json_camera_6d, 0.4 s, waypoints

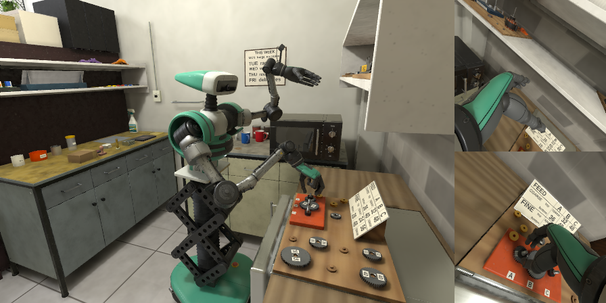R 364 172 1073, 6 96 26, 92 5 -38, 31, tips 16 23 125, 25 69 126, 6 70 126, -10 42 57, -22 41 51. L 399 -349 1183, 46 60 -65, -86 13 -49, 96, tips 15 12 123, 21 -106 124, 4 -106 125, -13 -107 122, -28 -104 102. Base. Camera 1409, -3 -96 -28
{"right": {"position": [0.364, 0.172, 1.073], "rotation": [0.377, -0.267, 0.887, 0.924, 0.049, -0.378], "gripper": 0.031, "thumb": [0.016, 0.023, 0.125], "index": [0.025, 0.069, 0.126], "middle": [0.006, 0.070, 0.126], "ring": [-0.010, 0.042, 0.057], "little": [-0.022, 0.041, 0.051]}, "left": {"position": [0.399, -0.349, 1.183], "rotation": [0.208, -0.788, -0.580, -0.861, 0.133, -0.490], "gripper": 0.096, "thumb": [0.015, 0.012, 0.123], "index": [0.021, -0.106, 0.124], "middle": [0.004, -0.106, 0.125], "ring": [-0.013, -0.107, 0.122], "little": [-0.028, -0.104, 0.102]}, "base": [0.000, 0.000, 0.000]}

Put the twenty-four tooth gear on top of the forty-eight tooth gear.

{"right": {"position": [0.395, 0.167, 1.025], "rotation": [0.630, -0.239, 0.739, 0.775, 0.125, -0.620], "gripper": 0.048, "thumb": [0.015, 0.017, 0.125], "index": [0.024, 0.079, 0.125], "middle": [0.006, 0.078, 0.126], "ring": [-0.010, 0.039, 0.064], "little": [-0.022, 0.039, 0.058]}, "left": {"position": [0.399, -0.349, 1.183], "rotation": [0.205, -0.786, -0.583, -0.861, 0.138, -0.489], "gripper": 0.096, "thumb": [0.015, 0.012, 0.123], "index": [0.021, -0.106, 0.124], "middle": [0.004, -0.106, 0.125], "ring": [-0.013, -0.107, 0.122], "little": [-0.028, -0.104, 0.102]}, "base": [0.000, 0.000, -0.001]}
